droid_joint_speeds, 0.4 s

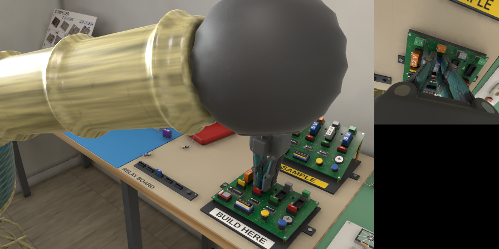R joints 133 65 30 113 -81 -65 31, 640 -451 55, 1 0 -100, 11 -99 0, 12. Torso joints 612. Base. Camera 55 -838 556, 58 67 -46, 76 -65 0

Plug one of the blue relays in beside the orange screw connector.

[0.00, -0.01, 0.00, 0.00, -0.01, 0.00, 0.02, 0.78, 0.001, 0.000, 0.000, 0.000]
